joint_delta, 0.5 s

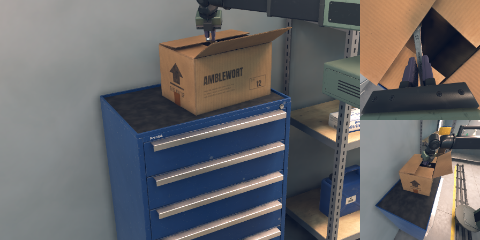R joints -20 168 168 -20 -78 59, 799 209 278, 31 -25 -92, -61 -80 1, 12. Torso joints 936. Camera -801 1096 730, 83 -38 -40, -44 -90 -5

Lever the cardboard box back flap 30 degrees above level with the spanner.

R472492492372553560489
